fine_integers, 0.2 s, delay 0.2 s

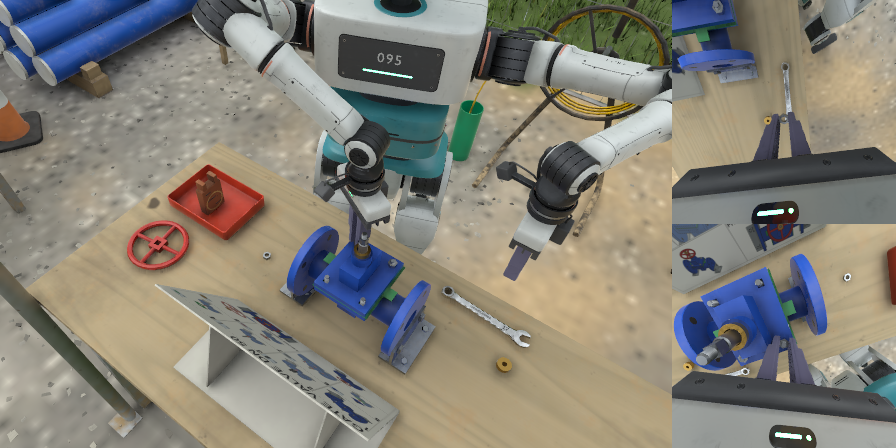R 393 8 166, 0 0 -100, -78 -63 0, 16. L 420 307 218, 0 0 -100, -93 37 0, 16. Base. Camera 991 87 962, -61 -13 -78, -24 97 3
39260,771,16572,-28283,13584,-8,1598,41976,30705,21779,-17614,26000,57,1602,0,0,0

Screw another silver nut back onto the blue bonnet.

39265,776,16574,-26082,17450,-22,3133,41937,30718,21773,-17614,25998,49,37,-24,5,0
